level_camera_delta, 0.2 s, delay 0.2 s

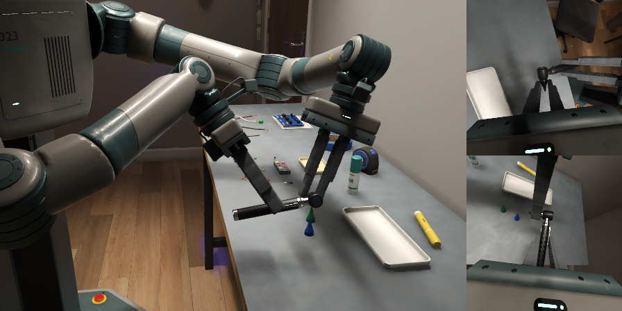R 76 353 662, 58 78 -23, 7 -33 -94, 22. L 149 351 701, -33 92 -22, -94 -34 1, 18. Camera 467, 0 37 93, 100 -1 0

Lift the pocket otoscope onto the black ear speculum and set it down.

R499501505500497501478 L500500501499500500482
